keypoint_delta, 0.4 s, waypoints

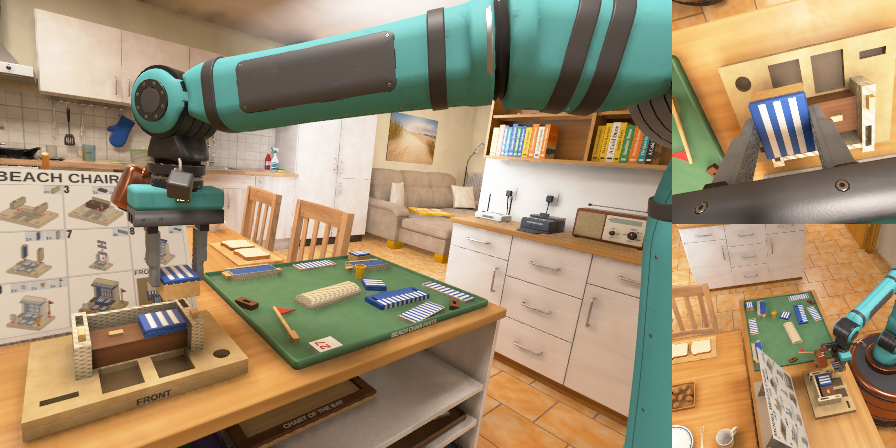R -205 178 476, 0 100 0, -79 0 -62, 45. Base. Camera 1136, 2 18 98, 100 -9 0

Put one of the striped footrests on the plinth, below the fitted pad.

R497585496492501493507500506 B500500500
